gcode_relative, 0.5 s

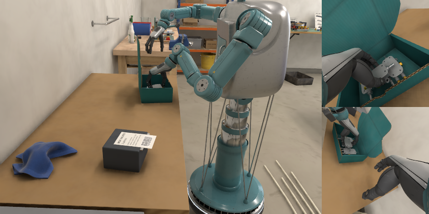R 456 -251 1029, 0 0 -100, 72 70 0, 83, tips 15 -2 124, 22 96 125, 4 96 125. L 446 14 896, 7 -13 -99, -99 -15 -5, 39, tips 16 -15 124, 21 -70 126, 3 -69 124. Base. Camera 415 1293 1331, 0 -92 -40, -100 -1 2

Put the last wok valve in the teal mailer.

T1 G91 G1 X0.0 Y0.0 Z0.0 A0.0 B0.0 C0.0 S83.1
T2 G91 G1 X-0.1 Y0.5 Z-0.2 A0.0 B0.0 C0.0 S58.9
T2 M100 (thumb) 0.2 9.4 0.3
T2 M100 (index) 0.3 -12.3 0.4
T2 M100 (middle) 0.5 -15.5 -0.3
